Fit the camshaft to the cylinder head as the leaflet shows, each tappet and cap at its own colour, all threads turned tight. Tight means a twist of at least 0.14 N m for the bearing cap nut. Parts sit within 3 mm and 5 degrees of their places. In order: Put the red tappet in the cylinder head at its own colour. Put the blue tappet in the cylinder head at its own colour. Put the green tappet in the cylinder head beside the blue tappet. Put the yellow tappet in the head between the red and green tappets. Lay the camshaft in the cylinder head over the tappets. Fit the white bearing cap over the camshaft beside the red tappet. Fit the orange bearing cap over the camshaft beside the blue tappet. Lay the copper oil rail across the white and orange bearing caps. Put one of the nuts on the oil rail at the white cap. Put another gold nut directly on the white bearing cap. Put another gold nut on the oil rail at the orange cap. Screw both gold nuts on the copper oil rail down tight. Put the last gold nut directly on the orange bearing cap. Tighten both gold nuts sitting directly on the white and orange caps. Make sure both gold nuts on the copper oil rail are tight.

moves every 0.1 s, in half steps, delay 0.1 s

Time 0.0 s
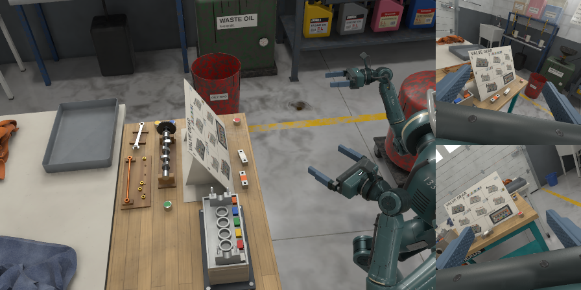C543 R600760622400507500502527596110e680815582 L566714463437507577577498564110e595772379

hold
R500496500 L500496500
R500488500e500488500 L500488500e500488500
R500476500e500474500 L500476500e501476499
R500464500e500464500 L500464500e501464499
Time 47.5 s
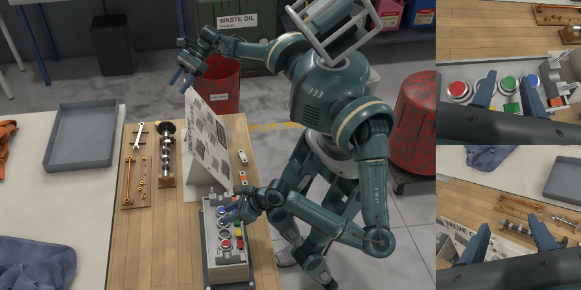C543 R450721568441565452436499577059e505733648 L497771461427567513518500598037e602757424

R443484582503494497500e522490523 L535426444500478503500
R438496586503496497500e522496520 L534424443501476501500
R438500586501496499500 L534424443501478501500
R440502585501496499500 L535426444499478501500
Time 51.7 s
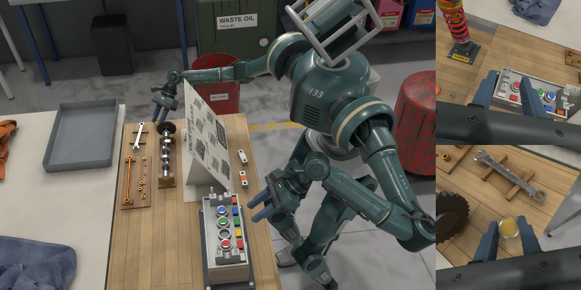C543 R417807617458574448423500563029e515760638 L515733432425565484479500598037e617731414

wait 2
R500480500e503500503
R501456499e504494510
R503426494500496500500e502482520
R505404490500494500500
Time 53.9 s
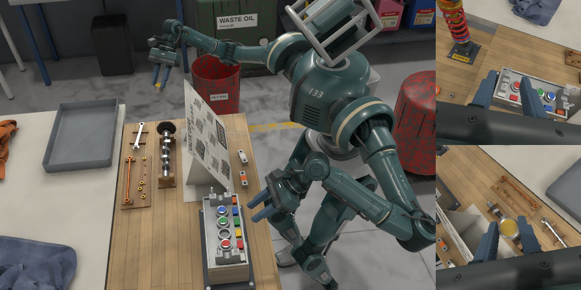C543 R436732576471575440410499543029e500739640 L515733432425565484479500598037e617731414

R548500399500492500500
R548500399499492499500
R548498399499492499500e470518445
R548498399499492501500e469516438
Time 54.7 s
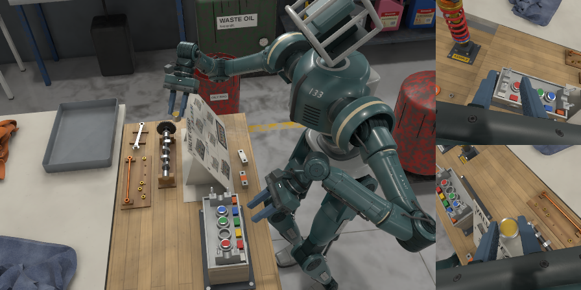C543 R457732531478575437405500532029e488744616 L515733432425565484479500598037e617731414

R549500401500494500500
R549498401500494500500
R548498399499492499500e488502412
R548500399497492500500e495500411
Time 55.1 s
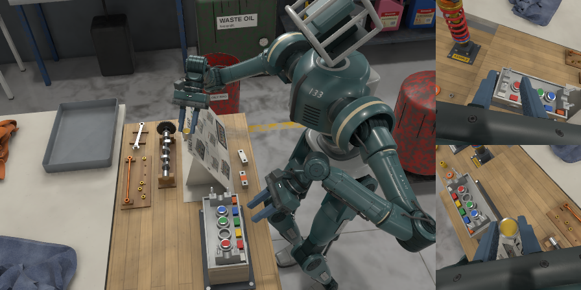C543 R466732512481575436404500528029e484743603 L515733432425565484479500598037e617731414

R549500401499492501500e498494414
R549498401499492501500e501488414
R548502402500494500500e506488417
R548506402500494500500e513490418
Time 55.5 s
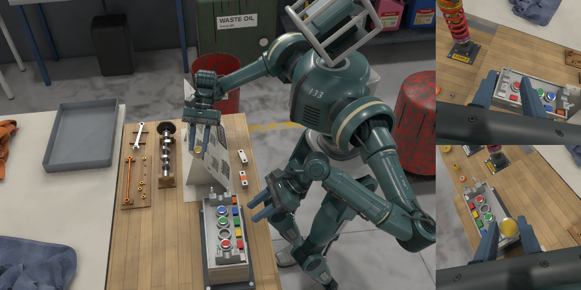C543 R476733490485574435403500523029e483742583 L515733432425565484479500598037e617732414

R546520406500492500500
R543540412500492500500
R537564423497492500500
R531582437497492500500
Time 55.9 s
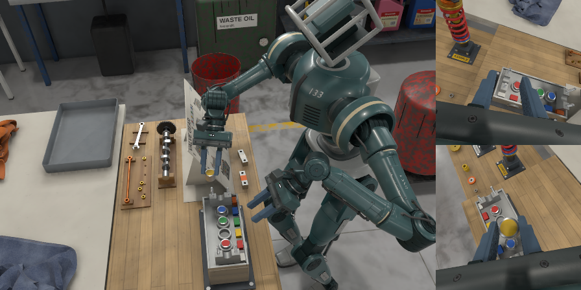C543 R485739470488575435401500517029e487741567 L515733432425565484479500598037e617731414

R524594450499492499500
R519600459500492500500
R518604464500492500500
R518600467500492500500e533544494
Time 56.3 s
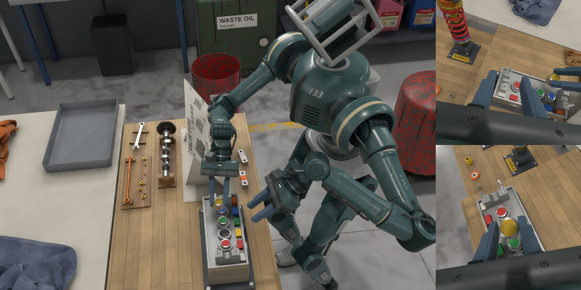C543 R490759459492575434401500511029e493749563 L515733432425565484479500598037e617731414

R515584472500494500500
R512562478
R506534489500498500500
hold
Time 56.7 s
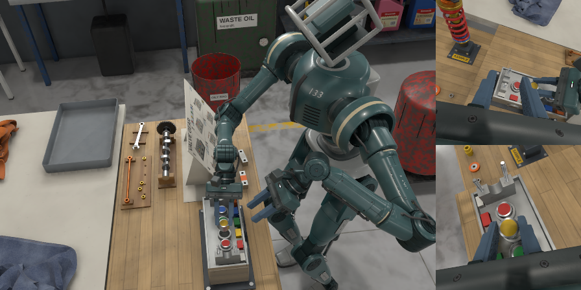C543 R493776453495575434400500507029e499756561 L515733432425565484479500598037e617731414

hold
hold
hold
R499512499
R497524497
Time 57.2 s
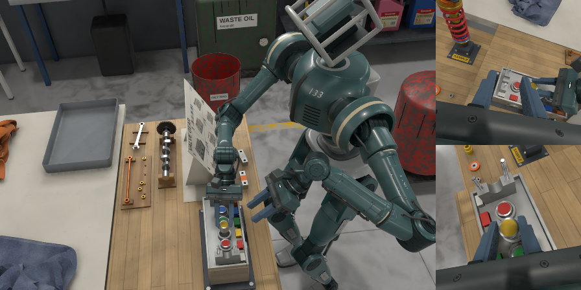C543 R493777453495575434400500507029e499756561 L515733432425565484479500598037e617731414

R500528497
R501526499
R500524500
R499524501
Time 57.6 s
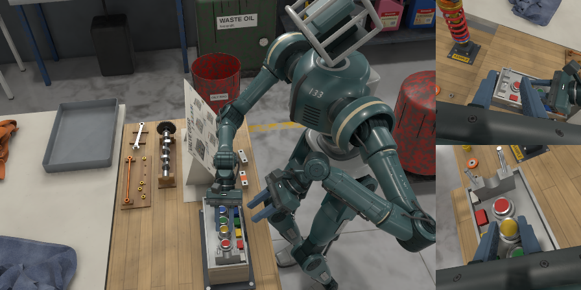C543 R493783453495575434400500507029e501758562 L515733432425565484479500598037e617731414

R500514500
hold
hold
R500500500499500499510
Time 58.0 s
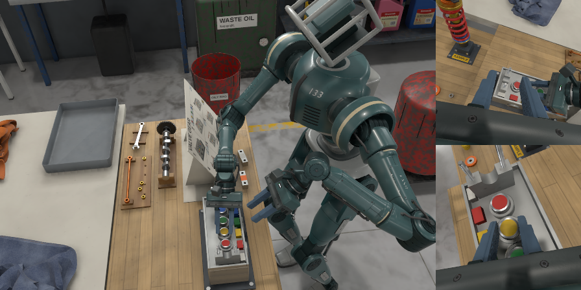C543 R493785453495575434400500507029e501759562 L515733432425565484479500598037e617731414

R500500500499500499507
R500502500500500500500
hold
hold
hold
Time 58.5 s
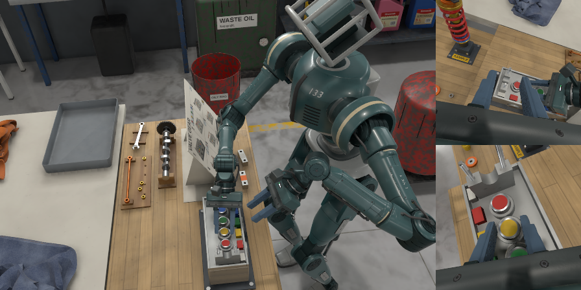C543 R493785453495574433400500507036e501759562 L515733432425565484479500598037e617731414

R500474506
R500444511501500499516
R497418514504498499500
R494406517509496497500
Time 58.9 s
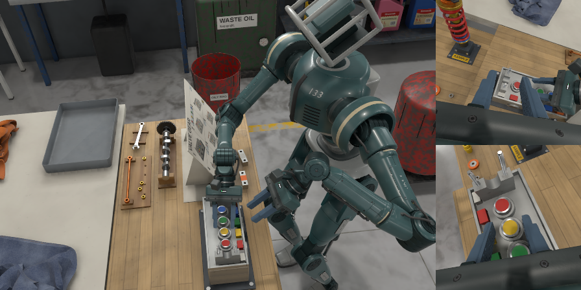C543 R493774455496575434400500507051e498755562 L515733432425565484479500598037e617731414

R492398518513496496500
R491400522514496495500
R485404534514494495500e476442484
R476414547514494495500
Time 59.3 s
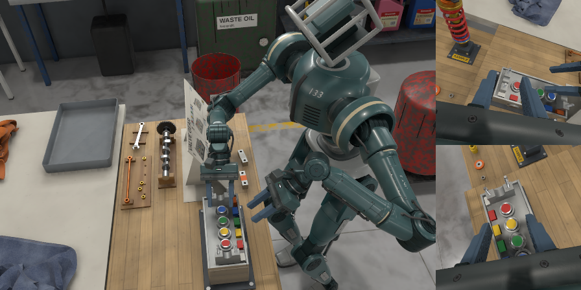C543 R491755459500581441400503504052e493745559 L515733432425565484479500598037e617731414

R464434564516494493500
R454458579516494496500
R448480588514494498500
R445494593514496498500
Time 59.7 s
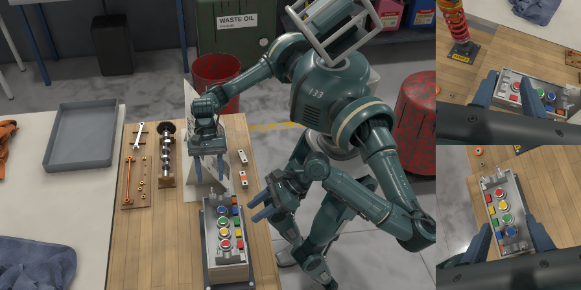C543 R482742476506587451400507500052e485735565 L515733432425565484479500598037e617732414

R444502595514496495500
R444502595513496496500e477486569
R445502593513496496500e475472576
R447504592514496498500e478464576
